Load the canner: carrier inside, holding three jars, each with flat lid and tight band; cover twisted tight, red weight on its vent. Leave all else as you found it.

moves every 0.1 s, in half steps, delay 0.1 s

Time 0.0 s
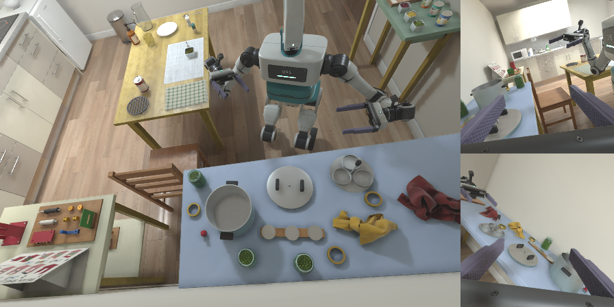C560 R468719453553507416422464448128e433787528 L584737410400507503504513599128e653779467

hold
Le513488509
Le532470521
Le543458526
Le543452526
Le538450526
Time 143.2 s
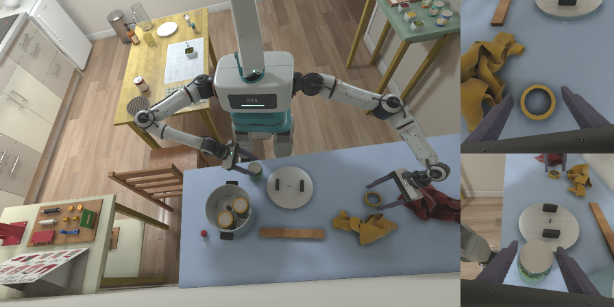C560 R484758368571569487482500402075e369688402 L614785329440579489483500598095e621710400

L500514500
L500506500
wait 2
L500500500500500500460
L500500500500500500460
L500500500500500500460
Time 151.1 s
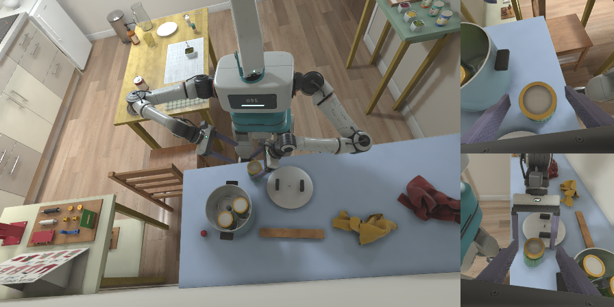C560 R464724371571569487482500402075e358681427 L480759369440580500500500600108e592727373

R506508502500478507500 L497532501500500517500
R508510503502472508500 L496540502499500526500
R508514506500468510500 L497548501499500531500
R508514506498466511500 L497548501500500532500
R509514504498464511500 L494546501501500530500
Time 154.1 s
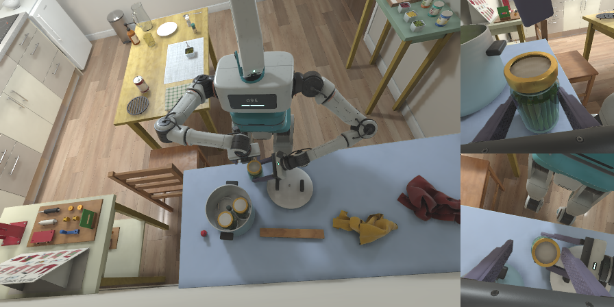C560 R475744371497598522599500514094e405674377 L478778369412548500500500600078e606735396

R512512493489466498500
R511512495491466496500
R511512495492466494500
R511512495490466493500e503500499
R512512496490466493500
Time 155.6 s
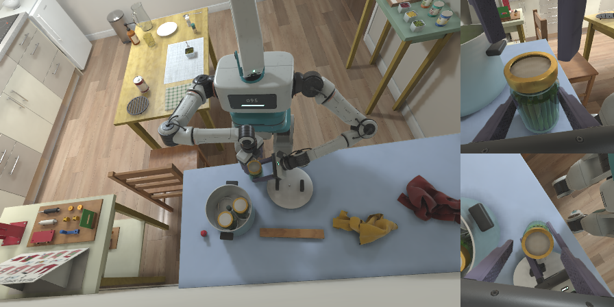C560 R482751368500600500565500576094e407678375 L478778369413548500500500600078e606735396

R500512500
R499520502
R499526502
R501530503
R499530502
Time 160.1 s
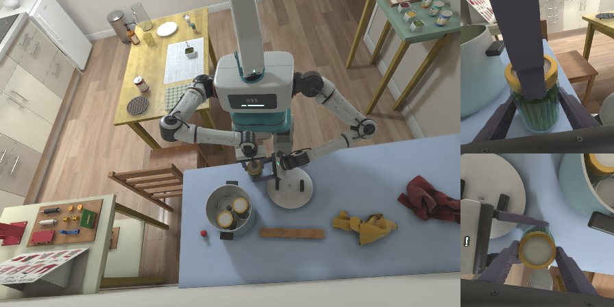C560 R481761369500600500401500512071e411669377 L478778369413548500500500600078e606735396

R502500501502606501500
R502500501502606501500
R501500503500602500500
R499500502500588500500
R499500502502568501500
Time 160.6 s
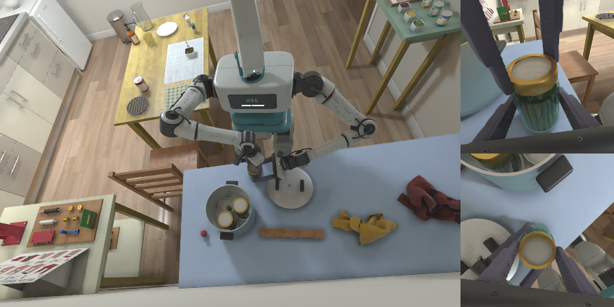C560 R481762369500600500445500584071e413665378 L478778369412548500500500600078e606735396

R500500500502538501500
hold
R500500500500502500500
hold
hold
R501500503500500500511
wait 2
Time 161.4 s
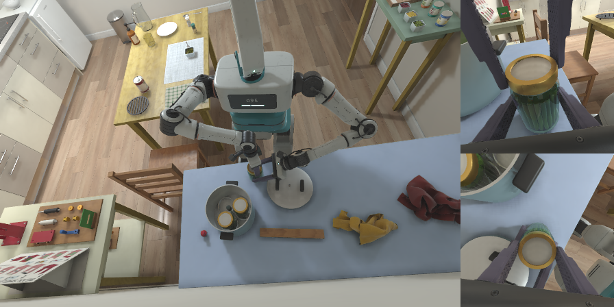C560 R481762369500600500467500594071e413663378 L478778369412548500500500600078e606735396

hold
hold
hold
R499500497500496500500
R499500497500476500500
R500500500500450500500
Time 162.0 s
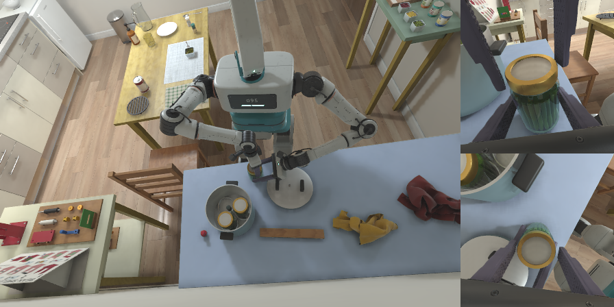C560 R481762369500600500464500593082e413664378 L478778369412548500500500600078e606735396

R500500500500426500500
R500500500500408500500
R500500500500402500500
R500500500500402500500e495512497
R500500500500402500500
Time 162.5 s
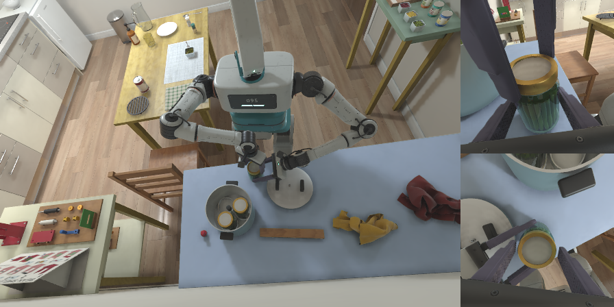C560 R482762369500600500413500549082e411668377 L478778369412548500500500600078e606735396

R500500500500400500500
R500500500500400500500
R500500500500400500500
R500500500500402500500
R500500500500402500500
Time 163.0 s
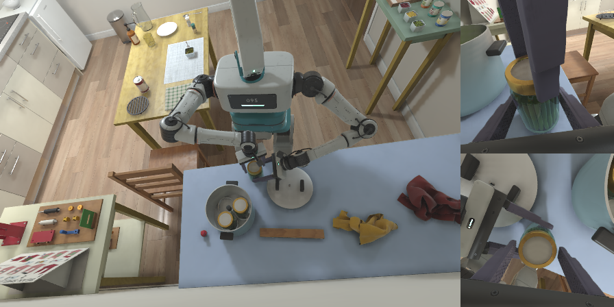C560 R482762369500600500409500459082e410672376 L478778369412548500500500600078e606735396

R500500500500400500500e496508499
R500500500500400500500
R500500500500402500500
R500500500500402500500
R500500500500400500500
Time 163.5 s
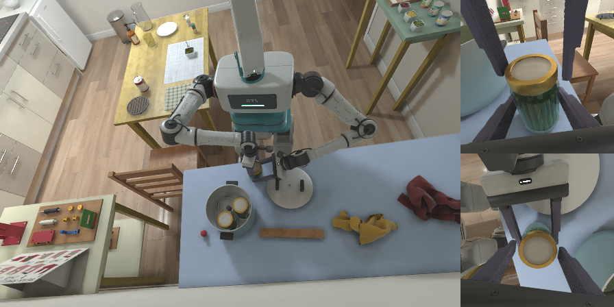C560 R481762369500600500479500402082e409675375 L478778369412548500500500600078e606736396

R500500500500400500500e498506499
R500500500500400500500
R500500500500400500500
R500500500500402500500
R500500500500404500500
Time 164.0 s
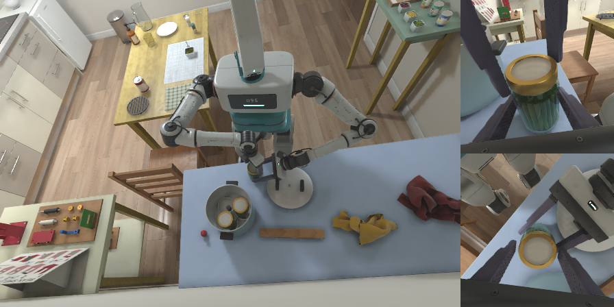C560 R482762369500600500574500432082e408679375 L478778369412548500500500600078e606735396

R500500500500418500500
R500500500500436500500
R500500500500464500500
hold
hold
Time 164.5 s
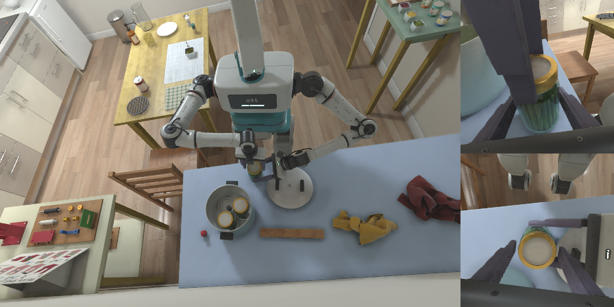C560 R482762369501600500599499483082e407681375 L478778369412548500500500600078e606735396

R500500500500500500460
R500500500500500500460
R500500500500500500460
R500500500500500500460
R498500499500500500490
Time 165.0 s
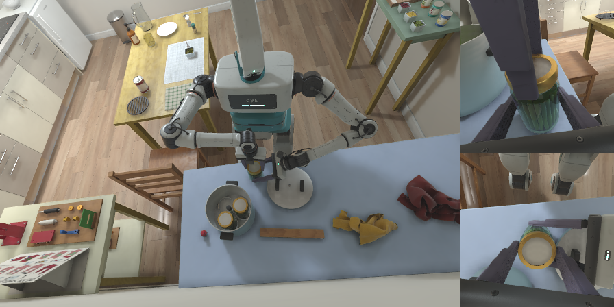C560 R482762369501600500599499483072e407681375 L478778369412548500500500600078e606735396

R498500499499500502490
R500500500499502502490
hold
R500500500502500501500
hold
hold
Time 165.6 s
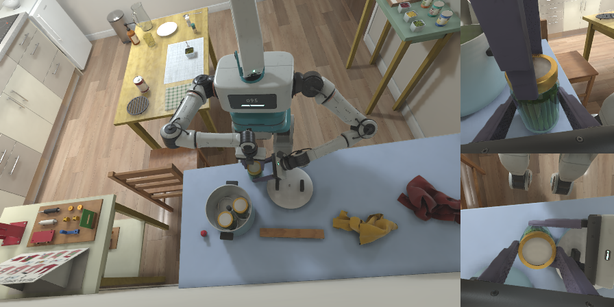C560 R482762369501600500599499483072e407681375 L478778369412548500500500600078e606736396

R500500500500526500500e504490501
R500500500500556500500
R500500500502582501500
R500500500502598501500
R500500500502604501500
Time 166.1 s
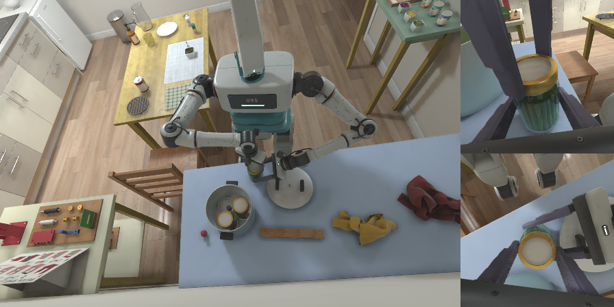C560 R482762369500600500574499433072e408679375 L478778369412548500500500600078e606735396

R497500501502606501500e503486502
R497500501502606501500
R499500502502606501500
R499500502500606500500
R499500502500606500500
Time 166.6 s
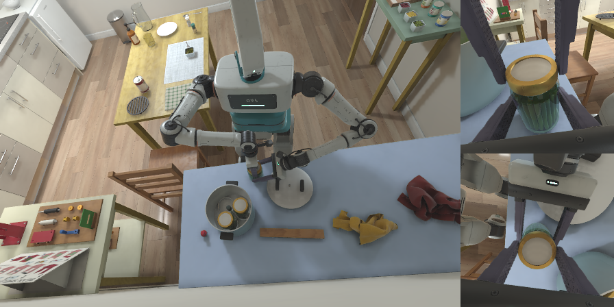C560 R482762369500600499484499401072e409676375 L478778369413548500500500600078e606736396

R499500502503606499500e505482503
R499500502501604498500
R499500502500588500500
R499500502500570500500
R500500500501552498500
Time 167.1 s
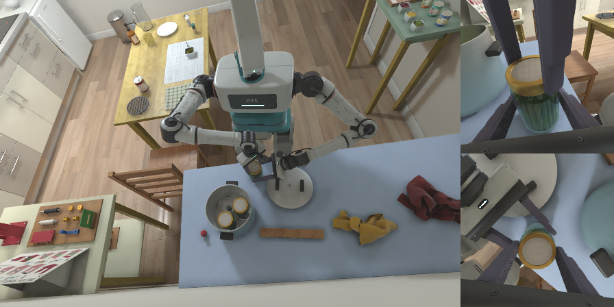C560 R481762369500600499418499443072e410672376 L478778369413548500500500600078e606736396

R499500502501540498500
R499500502500534500500
R501500503500532500500
R500500500501532498500
R500500500501534498500
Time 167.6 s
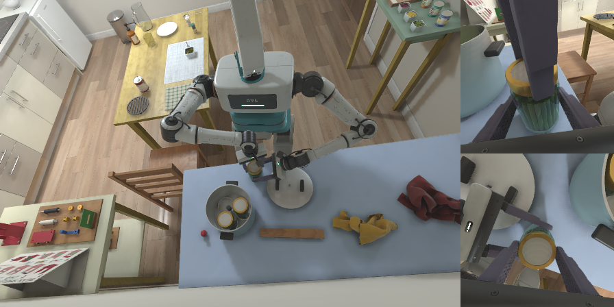C560 R481762369500600500403499476072e411671376 L478778369413548503503500600078e606736395

R500500500500496500500 L500500500500498500500
hold
hold
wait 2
L499500502500504500531
hold
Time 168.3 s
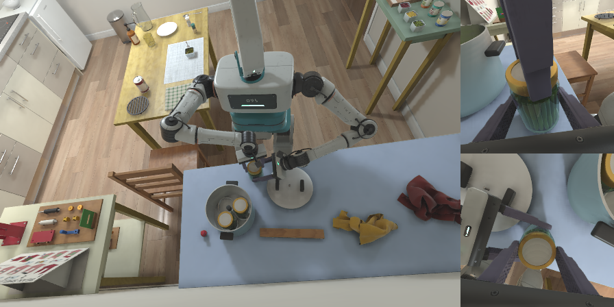C560 R482762369500600500403500477072e411671376 L478778369412548501501500600078e606736396

hold
hold
hold
hold
hold
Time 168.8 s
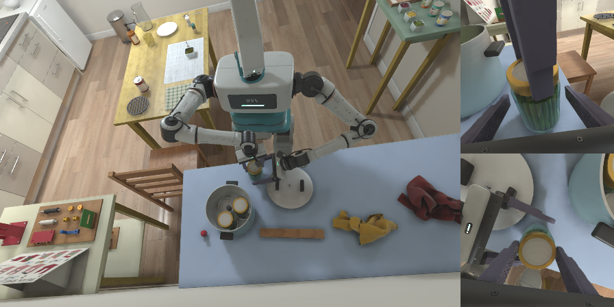C560 R481762369500600500403500474072e410671376 L478778369412548502502500600109e606736395

hold
R500490500 L510496500
R498476499 L522488500
R496448492500498500500 L538480501
R491424489 L548472501
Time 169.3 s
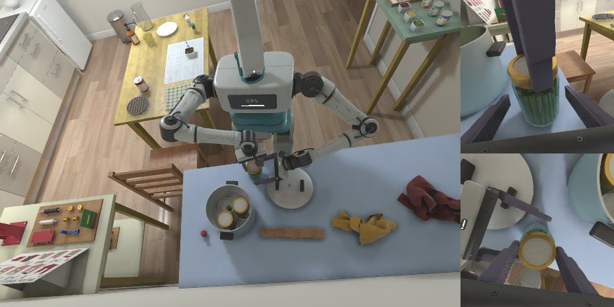C560 R481757369499600500403499474072e409669377 L482776369413548502503500600109e610732397

R485404483498498499500 L552468487500494500500
R480396479 L551466471501488498500
R480394477498496499500 L545466448501480496500
R480396477 L539466428501472496500
R478396475499498502500 L540466416501466496500
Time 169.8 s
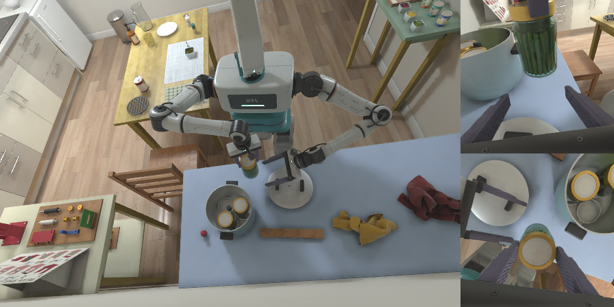C560 R476733364500600500404500471072e404661382 L494768360414550492491500600109e617722401

R475402473499496502500e492464523 L539466413502464494500
R466420465e485476522 L538464412502464494500
R453442451498498499500e480492515 L539464410502464494500
R440466438500498500500e477506509 L540466411502464494500
R432486430500496500500e476514503 L542466413501464496500
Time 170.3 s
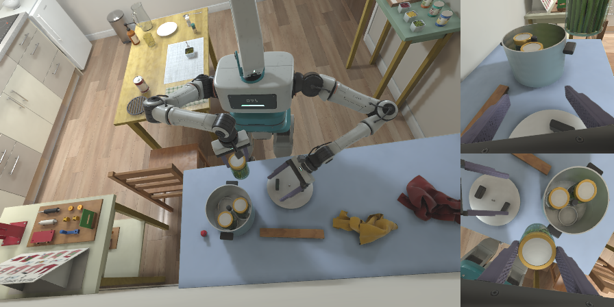C560 R464712352500600500405500469072e400655388 L506757334426556463456500590109e619715400

R427502426e476522500 L541466414502462497500
R428510427e481522499 L541464414503462495500
R432520433499498502500e486522495 L541464414503464495500
R440528438499496502500e489524495 L543464415505464496500
R455526453e494520494 L544462416505464496500
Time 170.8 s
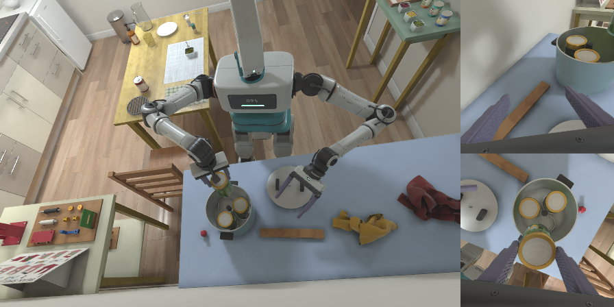C560 R445717333499600500406499466072e395662387 L517748310444560443428499569109e615717393

R471516471e495514497 L543462418503464495500
R489504488e498504499 L541460421502464497500
Re499500502 L538464429504468498500
L529472447504476498500
L518482466501484498500
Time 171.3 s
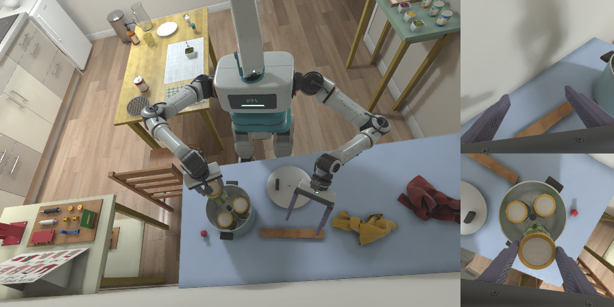C560 R441720329499600500406499466072e394664386 L527738290465564432411499545109e607717382

L510492485
hold
hold
hold
L500500500500498500500
hold
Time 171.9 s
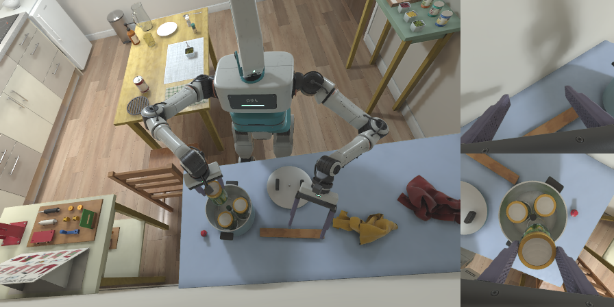C560 R441720329499600500406499466072e394664386 L529737288467564431409499542109e606717381

R500498500
R499504502
R499514502
R501522503
R501532503501498498500
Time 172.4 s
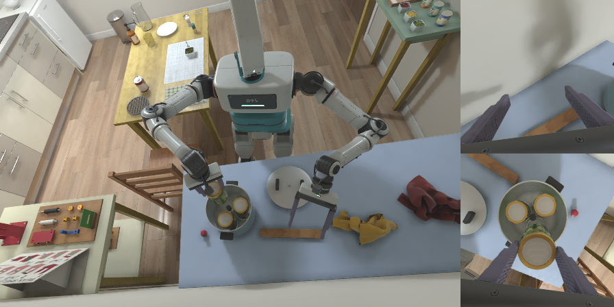C560 R441722329499600500406499466072e394665386 L529737288468564430409499541109e606717380

R500542500
R500552500
R502560501
R501564503
R499564502
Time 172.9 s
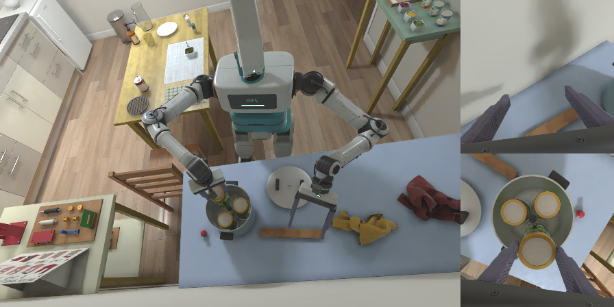C560 R442735329500600500406500465072e391671385 L528737288468564430409499541109e606717380

R500560500e495524497
R502554501e497520498
R502544501e499516497
R499532502e499512497
R500520500
